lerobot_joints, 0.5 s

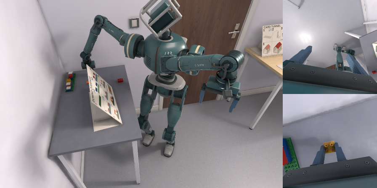R joints 23 117 -86 97 -83 42 -53, 80 -672 52, -25 -19 -95, -60 80 0, 30. L joints 111 -20 72 85 71 116 107, 424 391 420, 0 0 -100, 0 -100 0, 110. Torso joints 405. Base. Camera 1013 365 947, -65 -36 -67, -46 89 -3
{"right_j1.pos": 23.4, "right_j2.pos": 117.0, "right_j3.pos": -85.8, "right_j4.pos": 97.4, "right_j5.pos": -82.5, "right_j6.pos": 42.0, "right_j7.pos": -52.8, "right_grip.pos": 28, "left_j1.pos": 111.0, "left_j2.pos": -20.0, "left_j3.pos": 72.1, "left_j4.pos": 85.0, "left_j5.pos": 70.5, "left_j6.pos": 115.5, "left_j7.pos": 107.3, "left_grip.pos": 100, "t1.pos": 404.7, "forward.pos": 0.0, "left.pos": 0.0, "turn_left.pos": 0.0}

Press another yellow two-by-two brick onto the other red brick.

{"right_j1.pos": 25.4, "right_j2.pos": 100.4, "right_j3.pos": -66.6, "right_j4.pos": 63.5, "right_j5.pos": -80.6, "right_j6.pos": 64.2, "right_j7.pos": -70.9, "right_grip.pos": 0, "left_j1.pos": 111.0, "left_j2.pos": -20.0, "left_j3.pos": 72.1, "left_j4.pos": 85.0, "left_j5.pos": 70.5, "left_j6.pos": 115.5, "left_j7.pos": 107.3, "left_grip.pos": 100, "t1.pos": 404.7, "forward.pos": -0.2, "left.pos": 0.0, "turn_left.pos": 0.0}
